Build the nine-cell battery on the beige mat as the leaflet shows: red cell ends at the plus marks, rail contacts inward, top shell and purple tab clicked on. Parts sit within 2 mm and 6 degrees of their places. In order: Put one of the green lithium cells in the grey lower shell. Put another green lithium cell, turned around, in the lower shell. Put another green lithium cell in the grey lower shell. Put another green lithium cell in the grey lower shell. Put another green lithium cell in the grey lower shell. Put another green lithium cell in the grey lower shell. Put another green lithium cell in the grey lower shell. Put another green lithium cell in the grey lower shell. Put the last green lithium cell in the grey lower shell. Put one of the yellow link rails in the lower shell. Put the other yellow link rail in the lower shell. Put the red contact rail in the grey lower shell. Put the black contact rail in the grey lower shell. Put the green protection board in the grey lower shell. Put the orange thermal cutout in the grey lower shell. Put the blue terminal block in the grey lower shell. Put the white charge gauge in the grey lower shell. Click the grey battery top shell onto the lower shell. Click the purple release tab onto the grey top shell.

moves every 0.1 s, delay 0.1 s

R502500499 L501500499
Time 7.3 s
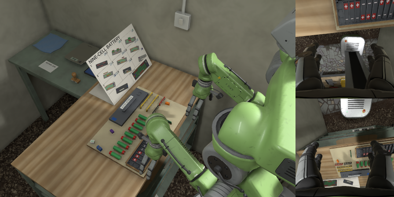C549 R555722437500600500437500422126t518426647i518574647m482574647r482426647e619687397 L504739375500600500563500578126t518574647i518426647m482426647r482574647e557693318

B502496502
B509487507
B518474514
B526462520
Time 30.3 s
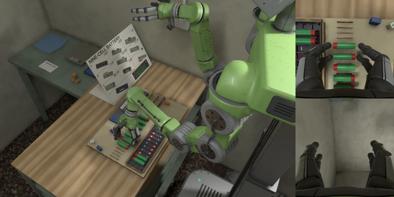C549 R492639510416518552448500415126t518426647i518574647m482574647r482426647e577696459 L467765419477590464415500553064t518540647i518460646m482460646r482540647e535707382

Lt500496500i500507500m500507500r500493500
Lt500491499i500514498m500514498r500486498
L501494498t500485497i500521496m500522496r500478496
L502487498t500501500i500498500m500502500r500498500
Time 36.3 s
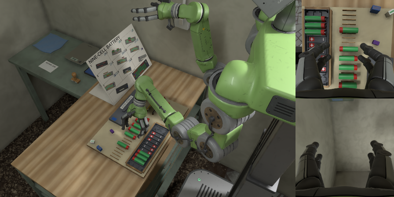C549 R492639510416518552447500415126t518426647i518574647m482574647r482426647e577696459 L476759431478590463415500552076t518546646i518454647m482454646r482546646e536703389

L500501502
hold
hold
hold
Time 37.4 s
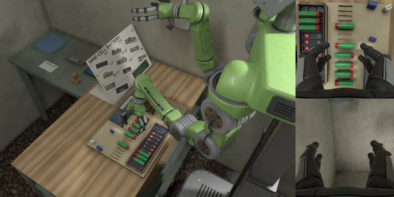C549 R492639510416518552448500415126t518426647i518574647m482574647r482426647e577696459 L476759433477591464415500552076t518546646i518454647m482454646r482546646e536704389

hold
L501502499
L502504498
L502507498
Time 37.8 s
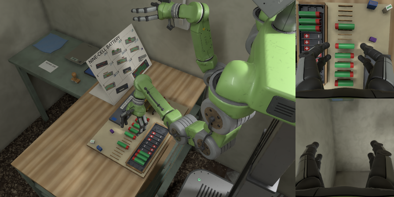C549 R492639510416518552448500415126t518426647i518574647m482574647r482426647e577696459 L476760433478591464415500552076t518546646i518454647m482454646r482546646e536704390

L501509498
L501510498
L502509498
L502507498t500495500i500505500m500505500r500495500
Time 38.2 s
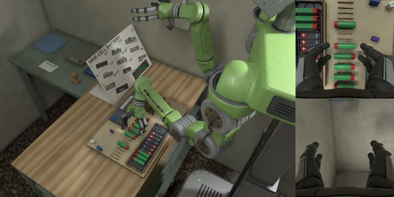C549 R492639510416518552448500415126t518426647i518574647m482574647r482426647e577696459 L476764432478591464415500552076t518546646i518454647m482454646r482546646e536705390

L501504499
L501502499t500495500m500505500r500495500
Lt500495500i500505500m500505500r500495500
Lt500495500i500505500m500505500r500495500
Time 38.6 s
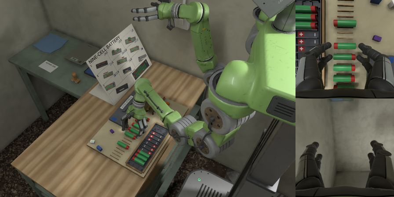C549 R492639510416518552448500415126t518426647i518574647m482574647r482426647e577696459 L476766433478591464415500552066t518541646i518459647m482459646r482541646e536705390

Li500506499m500506500r500494500
Lt500492499i500512498m500513499r500487499
L501497498t500488498i500518497m500520497r500480497
L502491498t500501500i500498500m500502500r500498500
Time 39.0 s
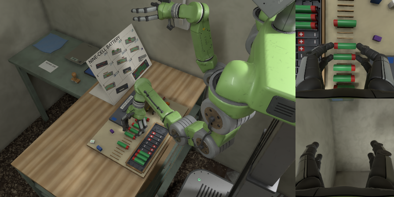C549 R492639510416518552448500415126t518426647i518574647m482574647r482426647e577696459 L476765433478591464415500552045t518532646i518471645m482462647r482538646e536705390

L503484497i500492501
L506480496i500489502r500498500
L513482491500500501500m500503500
L523489485501500502500r500496500
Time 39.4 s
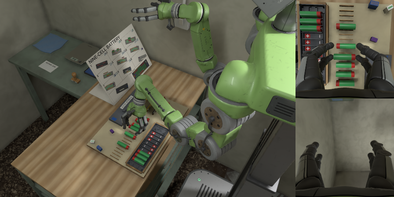C549 R492639510416518552448500415126t518426647i518574647m482574647r482426647e577696459 L478758431477591465415499553057t518537646i518464647m482461647r482539647e538704387

L532495480501500502500m500504500
L539498476501500502500
L540500475501500503500m500505499r500495500
L537503477501499503500
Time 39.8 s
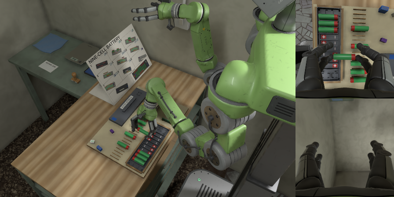C549 R492639509416518552448500415126t518426647i518574647m482574647r482426647e577696459 L492756423473591467415494553058t518537646i518463647m482461647r482539647e548707374

R501501499 L528508483m500506499
L518514489r500494499
L509515494500500500500
L504512498m500506500r500493499
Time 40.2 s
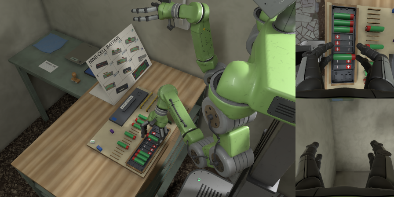C549 R492639510416518552448500415126t518426647i518574647m482574647r482426647e577697459 L500760418472590468415492552058t518537646i518463647m482461647r482539647e553709366

L502508499
Lm500507499
Lr500493499
Lm500508499
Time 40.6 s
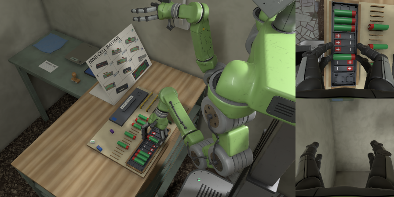C549 R492639510416518552448500415126t518426647i518574647m482574647r482426647e577697459 L500762418472590468415492552058t518537646i518463647m482461647r482539647e553710366

Lr500492499
hold
L501501500m500508499
L500503500m500509499r500491499
L500504499
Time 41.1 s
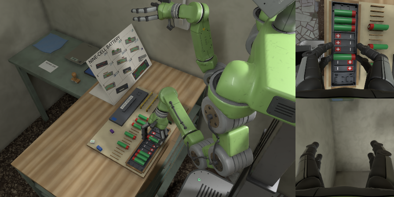C549 R492639510416518552448500415126t518426647i518574647m482574647r482426647e577697459 L500763418472590468415492552058t518537646i518463647m482461647r482538647e553710366

L501504499
L502502498m500510499
L503501498r500490499
L503501498500500500500
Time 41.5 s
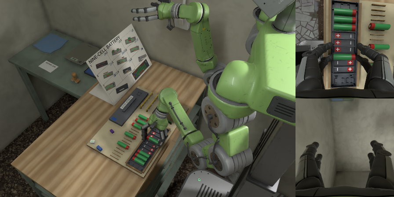C549 R492639510416518552448500415126t518426647i518574647m482574647r482426647e577697459 L500764417472590468415492552058t518537646i518463647m482462647r482538647e553711366

L502502499499500498500m500510499
L500502499497500496500t500506501i500494500m500504500r500496500
L499502500497500495500t500507501i500493500m500501500r500498500
L500502500498500496500t500506500m500501500r500499499
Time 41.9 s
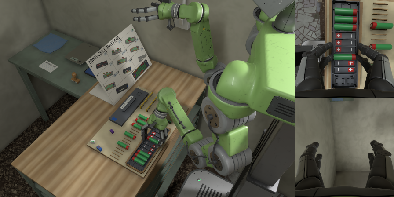C549 R492639510416518552448500415126t518426647i518574647m482574647r482426647e577697459 L500764418476591465415498552066t518541647i518460647m482461647r482539647e552710369

Lm500499500
L501500499m500499500r500500499
Lm500498500
Lm500498500r500501500
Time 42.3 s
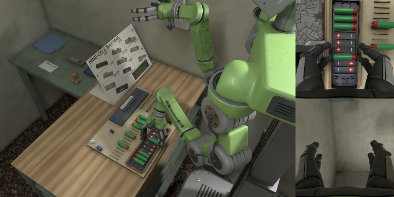C549 R492639510416518552448500415126t518426647i518574647m482574647r482426647e577697459 L500765418477591464415499552071t518544647i518457647m482460647r482540646e551710369

Lm500497500r500502501
L501498499m500497500r500503501
L501494499
L500489500t500503500i500497500m500496500r500504500
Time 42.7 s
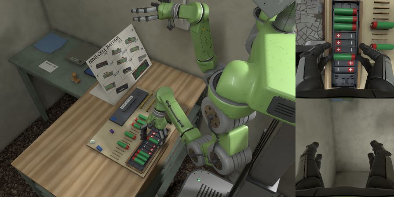C549 R492639510416518552448500415126t518426647i518574647m482574647r482426647e577697459 L500763418477591465415499552071t518544647i518457647m482457647r482543647e551709369

L498486503
L492487509t500502500
L484491518r500502500
L476495527
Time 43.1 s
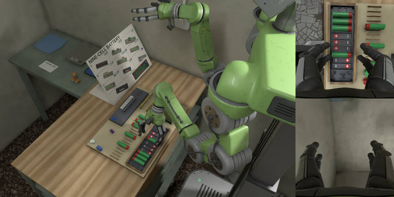C549 R492639509416518552447500415126t518426647i518574647m482574647r482426647e577697459 L496758422477591464415499552076t518546647i518454647m482454647r482546647e548707374

L470498533
L470500533500500500500
L473503530
L480503522
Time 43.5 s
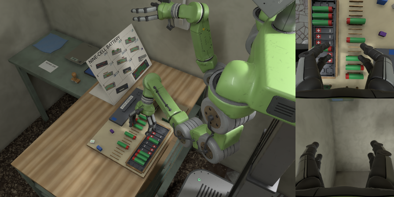C549 R492639510416518552447500415126t518426647i518574647m482574647r482426647e577697459 L483759436478590463415501552076t518546647i518454647m482454647r482546647e538703390

L489502512
L496501504
hold
hold
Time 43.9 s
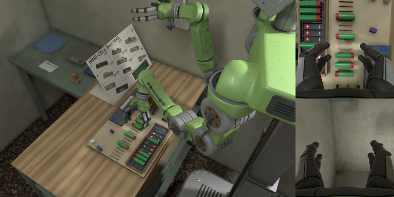C549 R492639510416518552448500415126t518426647i518574647m482574647r482426647e577697459 L480759440478591464415500552076t518546647i518454647m482454647r482546647e536702394

hold
hold
L501503499
L501506499
